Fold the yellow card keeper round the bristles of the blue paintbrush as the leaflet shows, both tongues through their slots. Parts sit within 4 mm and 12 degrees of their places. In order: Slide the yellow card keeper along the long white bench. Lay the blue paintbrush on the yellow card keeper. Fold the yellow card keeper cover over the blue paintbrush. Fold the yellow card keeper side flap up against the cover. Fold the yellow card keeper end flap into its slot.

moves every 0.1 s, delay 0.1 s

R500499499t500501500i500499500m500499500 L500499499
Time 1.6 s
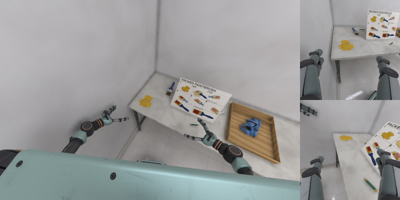C555 R574672307442534574572478566126t500425646i512574647m488574647e603613194 L443672335562540568575495435126t500575645i512426647m488426647e399620222

R498498500500499500500t500505500i500495500m500495500 L506497500500502503500
R495497501499498500500 L516494502500504508500
R490495502498496500500t500504500i500496500m500496500 L523491505500507512500
R487493502497493500500t500504500i500496500m500496500 L525489506500508514500
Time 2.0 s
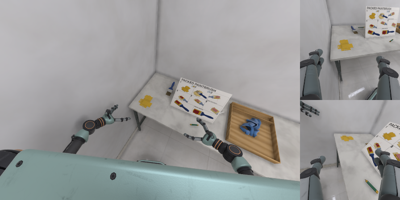C555 R573671307441535572570479568122t500430646i512569647m488569647e604613195 L448671336561545565573501431126t500575645i512426647m488426647e401621222

R484491502496492500500i500496500m500496500 L521490506500509516500
R482490503496492500500t500503500i500496500m500496500 L515491505499509516500
R480490504496491500500t500503500i500496500m500496500 L506493504499509516500
R480490503496491500500i500496500m500496500 L499493504500509517500
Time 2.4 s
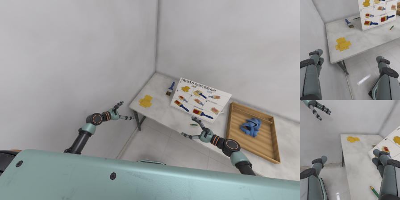C555 R564667308431539561560484578111t500435646i512563647m488563647e602616198 L456667338556561556559518421126t500575645i512426647m488426647e408626228

R481490503496491500500t500503499i500497499m500497499 L495494504500509516500
R481490503496491500500t500503499i500497499m500497499 L493494503499509516500
R481490503496491500500t500503500i500496500m500496500 L492494503499509517500
R481490503496491500500t500504500i500495500m500495500 L493494504500509517500
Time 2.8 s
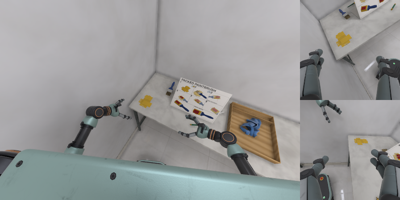C555 R557664310425543551551488585104t500438645i512559646m488559646e600619202 L454665340548573549544529415126t500575645i512426647m488426647e409627232

R481490503496491500500t500504500i500495500m500495500 L495493504500509516500
R481490503496491500500t500504500i500495500m500495500 L496491505500509516500
R481490503496491500500t500503500i500495500m500495500 L496491506499509516500
R481490502496491500500t500503500i500495500m500495500 L495492507499509516500
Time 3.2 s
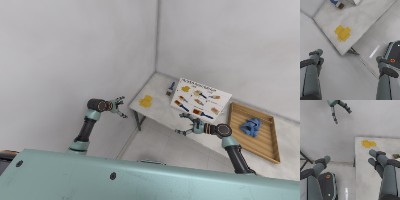C555 R547660311419546536538494592092t500443645i512552646m488552646e594625211 L451662343533584543521538410126t500575645i512426647m488426647e416630241

R482490502496491500500t500504500i500495500m500495500 L493492509500509517500
R484492502497493500500t500504500i500495500m500495500 L491492509500509516500
R487494502497495500500t500504500i500495500m500495500 L491492508499508515500
R492496500498496500500t500504500i500495500m500495500 L492494506500506511500
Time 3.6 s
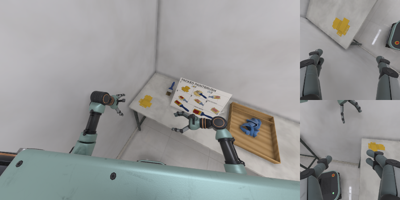C555 R541657312416547526528499596083t500447645i512547646m488547646e588628216 L447659346520590539501540408126t500575645i512426647m488426647e422631247

R497497499t500504500i500495500m500495500 L494496504500504507500
R498498499t500504500i500495500m500495500 L496497502500502505500
R499498499t500504500i500495500m500495500
Rt500504500i500495500m500495500
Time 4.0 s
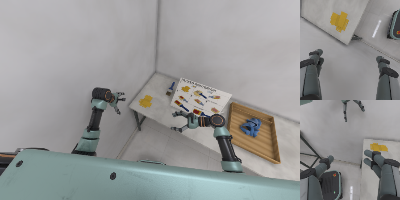C555 R539656312415547523526500597073t500451645i512541646m488541646e586629219 L445658348512592538493539408126t500575645i512426647m488426647e426631251

Rt500504500i500495500m500495500
Rt500504500i500495500m500495500
Rt500505500i500495500m500495500
Rt500505500i500495500m500495500
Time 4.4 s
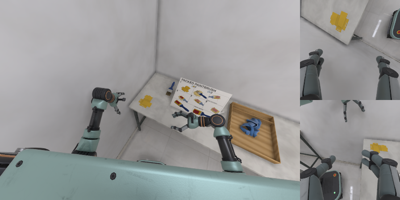C555 R539656312415547523526500597062t500456645i512536646m488536646e586629219 L445658348512592538493539408126t500575645i512426647m488426647e426631252

Rt500505500i500495500m500495500
Rt500505500i500495500m500495500
Rt500505500i500495500m500495500
R499499498t500505500i500495500m500495500 L499498498
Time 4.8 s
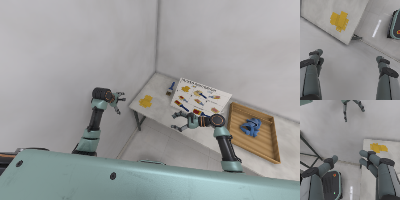C555 R539656312415547523526500597051t500462645i512530647m488530647e586629219 L445658348512592538493539408126t500575645i512426647m488426647e426631252

Rt500505500i500495500m500495500
Rt500505500i500495500m500495500
Rt500505500i500495500m500495500
Rt500505500i500495500m500495500
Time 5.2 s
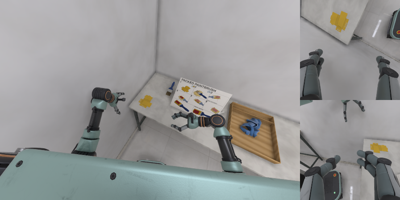C555 R539656312415547523526500597037t500469645i512524647m488524647e586629219 L445658348512592538493539408126t500575645i512426647m488426647e426631251

Rt500505500i500495500m500495500
Rt500505500i500495500m500495500 B501500499
Rt500505500i500495500m500495500 B508503490
R500499499t500505500i500495500m500495500 B521507475
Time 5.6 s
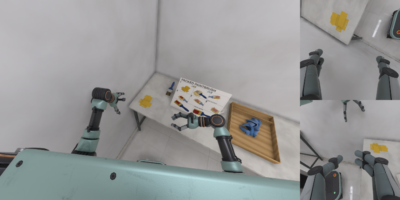C554 R539656312415547523526500597025t500475645i512518647m488518647e586629220 L445658348512592538493539408126t500575645i512426647m488426647e426631253

Rt500505500i500495500m500495500 B534511459
R499501505t500505500i500495500m500495500 B546514446
Rt500505500i500495500m500495500 B554516436
Rt500505500i500495500m500495500 B557517433
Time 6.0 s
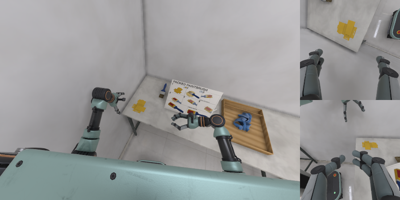C554 R539655313415547523526500597015t500481645i512513647m488513647e587629220 L445658349512592538493539408126t500575645i512426647m488426647e426631249

Rt500505500i500495500m500495500 B557517431
Rt500505500i500495500m500495500 B552515436
Rt500505500i500495500m500495500 B545513445
Rt500505500 B536511456
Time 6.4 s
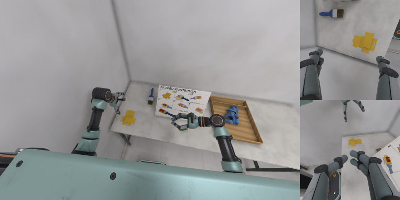C555 R539656311415548523526500597003t500487645i512507647m488507647e587629216 L445658347512592538493539408126t500575645i512426647m488426647e426631246

Rt500505500 B522507472
Rt500505500 B509503489
Rt500501500i500499500m500499500
Rt500506497i500494498m500494498
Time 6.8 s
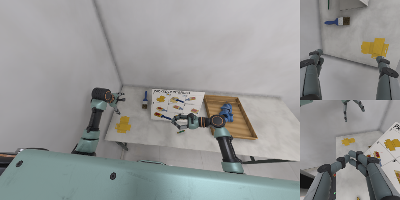C555 R539656310415547523526500597000t500492646i512504647m488504647e586629216 L445658346512592537493538408126t500575645i512426647m488426647e426631249

Rt500514492i500488494m500488494
Rt500522487i500483490m500483490
Rt500515491i500488493m500488493
Rt500508496i500494497m500494497 L500501502
